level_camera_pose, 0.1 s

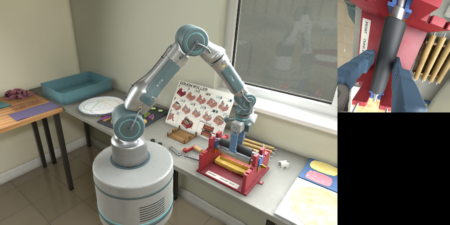R 338 702 1089, 0 100 0, 66 0 76, 46. Base. Camera 838, 0 43 90, 100 0 0
R584676522500600500566500576046 B500500500

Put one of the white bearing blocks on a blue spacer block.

R585672522500600500564500577046
